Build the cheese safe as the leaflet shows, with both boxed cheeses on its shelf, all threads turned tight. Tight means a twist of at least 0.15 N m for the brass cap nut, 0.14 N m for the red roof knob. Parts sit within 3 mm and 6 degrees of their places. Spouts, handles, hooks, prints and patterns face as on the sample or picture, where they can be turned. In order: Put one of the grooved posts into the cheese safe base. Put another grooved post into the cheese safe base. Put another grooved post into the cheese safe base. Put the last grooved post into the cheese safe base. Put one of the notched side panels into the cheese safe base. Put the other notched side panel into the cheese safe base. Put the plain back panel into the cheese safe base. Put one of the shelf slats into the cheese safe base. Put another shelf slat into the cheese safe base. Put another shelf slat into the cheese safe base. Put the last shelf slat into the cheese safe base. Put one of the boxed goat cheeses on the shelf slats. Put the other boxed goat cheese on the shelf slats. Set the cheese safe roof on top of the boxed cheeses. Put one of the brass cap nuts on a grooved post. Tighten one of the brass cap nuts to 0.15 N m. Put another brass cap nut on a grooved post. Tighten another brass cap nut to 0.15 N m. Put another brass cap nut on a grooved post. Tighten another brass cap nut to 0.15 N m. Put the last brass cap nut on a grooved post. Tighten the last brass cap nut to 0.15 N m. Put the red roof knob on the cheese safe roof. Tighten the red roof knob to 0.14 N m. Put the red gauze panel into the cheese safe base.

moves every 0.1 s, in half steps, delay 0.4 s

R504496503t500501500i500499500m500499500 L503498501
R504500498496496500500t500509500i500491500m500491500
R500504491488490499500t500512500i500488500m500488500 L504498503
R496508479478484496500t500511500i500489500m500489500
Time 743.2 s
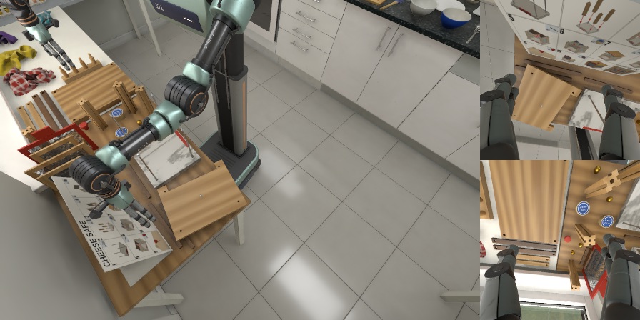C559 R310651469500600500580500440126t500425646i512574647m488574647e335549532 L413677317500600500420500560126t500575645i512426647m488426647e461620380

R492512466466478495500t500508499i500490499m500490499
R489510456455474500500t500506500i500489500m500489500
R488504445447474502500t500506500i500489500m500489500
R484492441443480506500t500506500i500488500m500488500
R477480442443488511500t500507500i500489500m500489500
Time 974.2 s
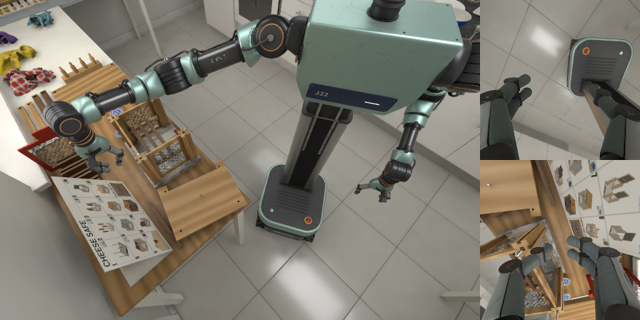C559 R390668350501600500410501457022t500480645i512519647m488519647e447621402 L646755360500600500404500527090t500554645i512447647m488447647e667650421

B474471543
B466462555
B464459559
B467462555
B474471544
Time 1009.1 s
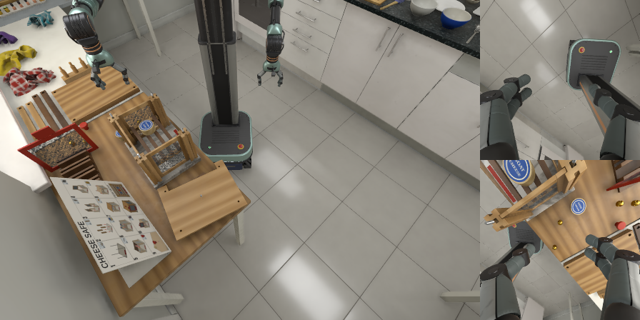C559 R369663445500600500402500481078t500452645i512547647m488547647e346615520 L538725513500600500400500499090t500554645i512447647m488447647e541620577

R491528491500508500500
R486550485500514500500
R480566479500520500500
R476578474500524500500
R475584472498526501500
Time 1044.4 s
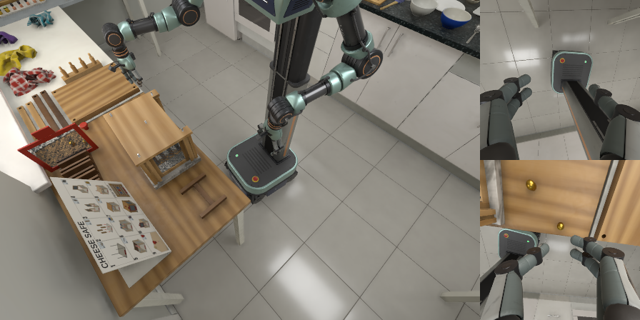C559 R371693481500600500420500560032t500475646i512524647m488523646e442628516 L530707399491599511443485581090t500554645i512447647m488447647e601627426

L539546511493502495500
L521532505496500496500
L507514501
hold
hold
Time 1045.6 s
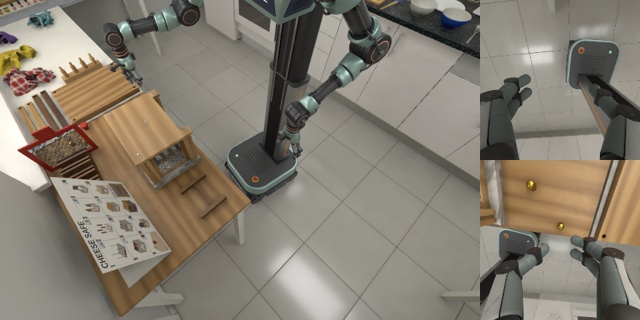C559 R371693481500600500420500560032t500475646i512524647m488523646e442628516 L552725404500600500444500583090t500554645i512447647m488447647e607620436

R502546499e498540496 L500548500e496544500
R503540501e499540498 L501542502e498542501
R501534502e500538500 L501536502e503538501
R501534502e499538498 L503536501e502538499
R503536501e499538498 L503538501e502538499
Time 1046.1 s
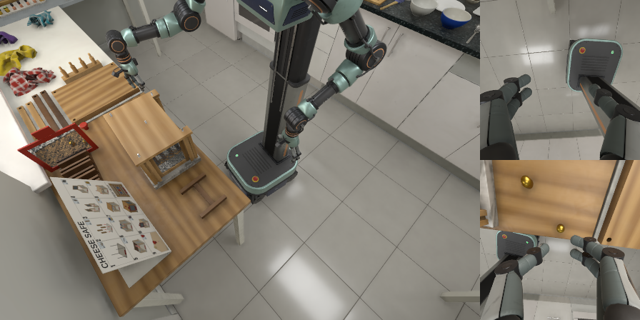C559 R371702482500600500420500560032t500475646i512524647m488523646e442636516 L552734404500600500444500583090t500554645i512447647m488447647e607628436

R503536501e499538498 L502536499e502538499
R503530501e500538500 L500530500e503536501
R501520502e498536501 L501522502e507530501
hold
R503498501
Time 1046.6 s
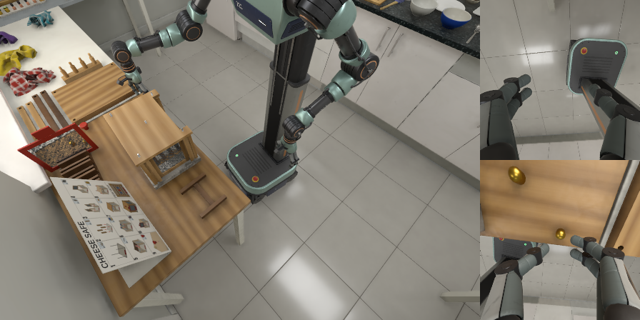C559 R371713482500600500420500560032t500475646i512524647m488523646e442646516 L552745404500600500444500583090t500554645i512447647m488447647e606639436

hold
hold
hold
R500514500502502499500t500501500i500499500
R499528498t500507498i500495498m500496499
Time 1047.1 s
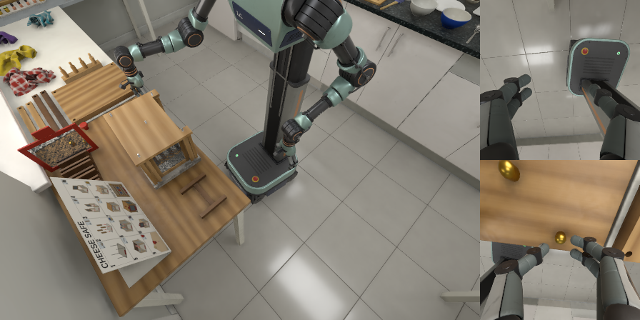C559 R371718482500600500420500560032t500475646i512524647m488523646e442653516 L552750404500600500444500583090t500554645i512447647m488447647e607645436

R502536499t500503500i500497500m500498501
R503538501t500506498i500495499m500496499
R501528502t500512496i500490498m500491498
R501518502t500499500i500500501m500499500
Rt500495502i500503501m500502501
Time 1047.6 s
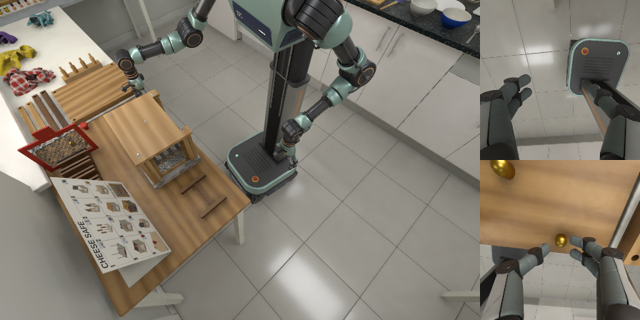C559 R371722481501600500420500561027t500478645i512522646m488522646e442653514 L552750404500600500444500583090t500554645i512447647m488447647e607645436

R503504501t500493502i500505501
Rt500497501
Ri500501500
hold
hold
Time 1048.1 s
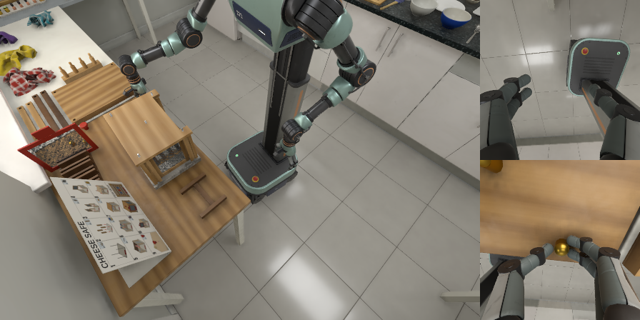C559 R371728481501600501420500560023t500479645i512519646m488519646e441652513 L552750404500600500444500583090t500554645i512447647m488447647e607645436

Rt500501500
R500498500
hold
R502498499
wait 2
Rt500504500i500495500m500496500
R501500502
Rt500505500i500495500m500495500
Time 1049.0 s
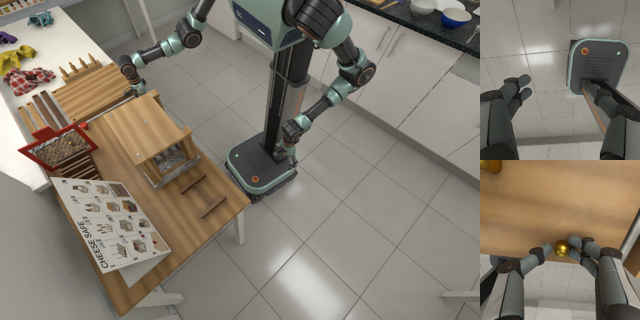C559 R370728481501600501420500560025t500479645i512521647m488520646e441652512 L552750404500600500444500583090t500554645i512447647m488447647e607645436

Rt500502500i500498500m500498500
Rt500511496i500492497m500492497
R503500501t500519491i500486494m500486494
Rm500485494
Rt500516493i500489496m500485494
R503496501t500512496i500492498m500487496
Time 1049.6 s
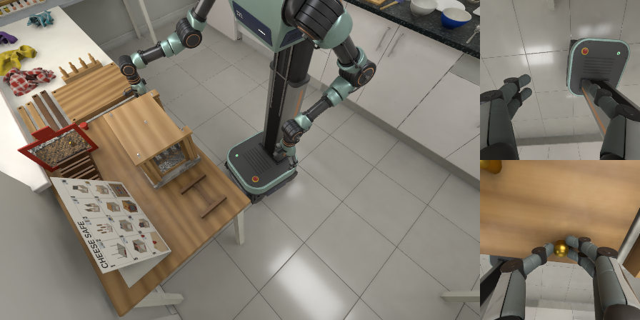C559 R370728481500600500420500560017t500482646i512516647m488517647e441652512 L552750404500600500444500583090t500554645i512447647m488447647e607645436

R503484501500498500500t500509497i500494499m500489497
R500468500500492500500
R499462498500474500500i500495498m500490496
R499464494500458500500t500509497m500491497
R497464490500448500500
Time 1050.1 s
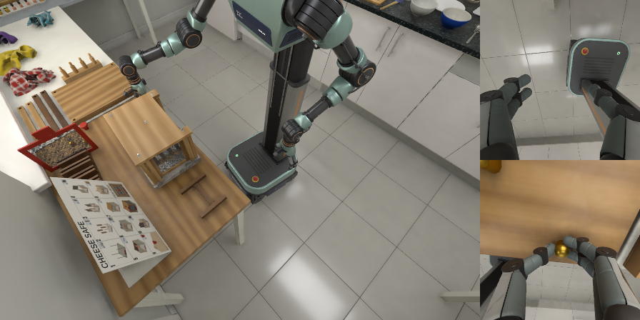C559 R371729481501600501420500560013t500485644i512513645m488516646e441652512 L552750404500600500444500583090t500554645i512447647m488447647e607645436

R495462487500442500500t500509496
R495462485500440500500
R495462485500440500500t500508497i500496499
R496462484500438500500m500492497
R495462482498440501500
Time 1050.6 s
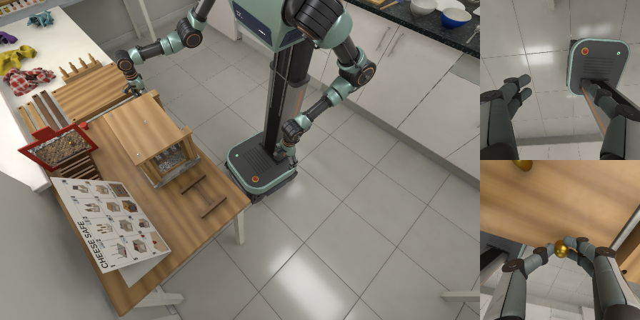C559 R370720480500600501407500536013t500484645i512513646m488516647e441652513 L552750404500600500444500583090t500554645i512447647m488447647e607645436

R495464482500442500500
R495464482500440500500
R493464481500440500500
R494466483500440500500
R494466483500440500500
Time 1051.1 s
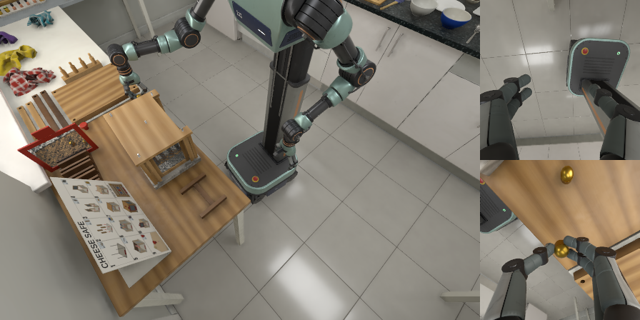C559 R368710475500600500402500480014t500484645i512514646m488516647e440651511 L552750404500600500444500583090t500554645i512447647m488447647e607645436

R495464480500440500500
R495464480500440500500t500507497i500497499
R495466480500442500500
R495466480500440500500
R493464481500440500500
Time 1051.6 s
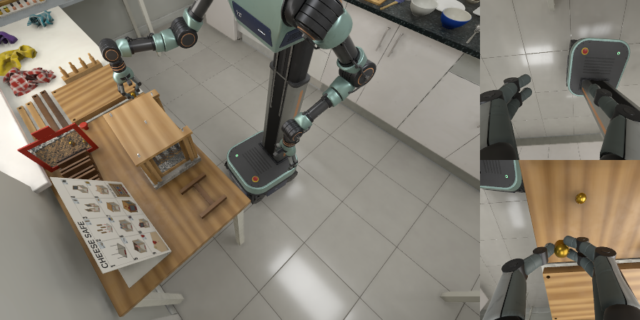C559 R366701470500600500429500430014t500484645i512514646m488516647e437648507 L552750404500600500444500583090t500554645i512447647m488447647e607645436

R493464481500440500500
R495466480500440500500t500508497i500496498m500491497
R495466482500440500500
R495466482500440500500
R495466480500442500500t500509497
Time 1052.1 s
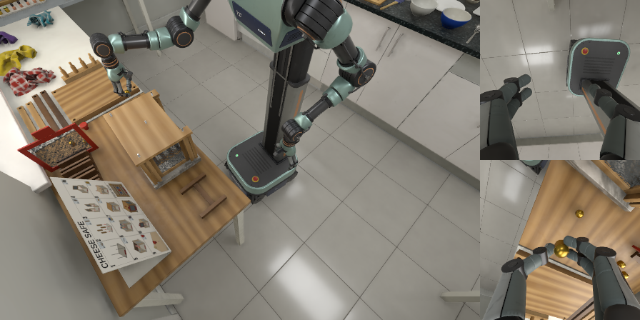C559 R364692464499600500478500402014t500484645i512514646m488516647e434644502 L552750404500600500444500583090t500554645i512447647m488447647e607645436

R495464480500440500500m500490496
R495466480500440500500t500510496i500495498
R493466481500440500500
R493466481500440500500t500509496
R495464482500440500500
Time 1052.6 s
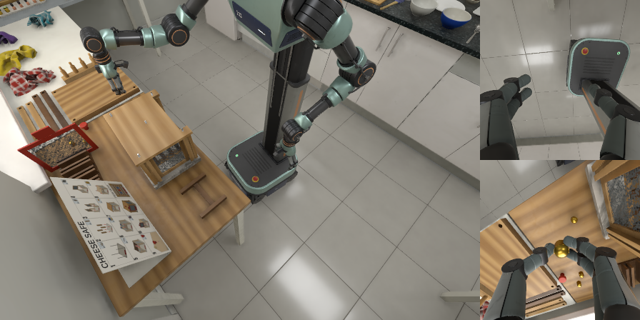C559 R362683459500600500534500406014t500484645i512513646m488516647e431639497 L552750404500600500444500583090t500554645i512447647m488447647e607645436

R495464482500440500500
R495466480498442501500
R495464480498440501500t500511496m500489496
R494466483500442500500
R494468483500446500500
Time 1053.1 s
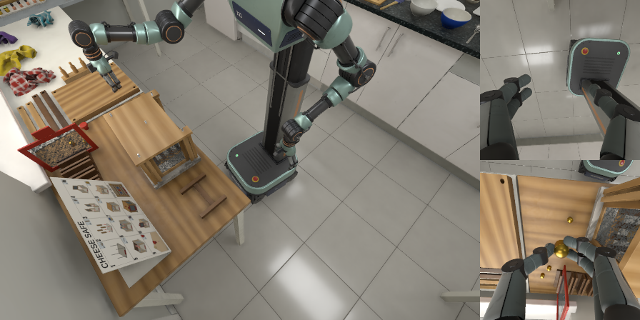C559 R359674453500600500580500440013t500484645i512513646m488516646e427632491 L552750404500600500444500583090t500554645i512447647m488447647e607645436

R495470485500450500500
R497478490501464502500
R499484494500476500500
R501492497500488500500
hold
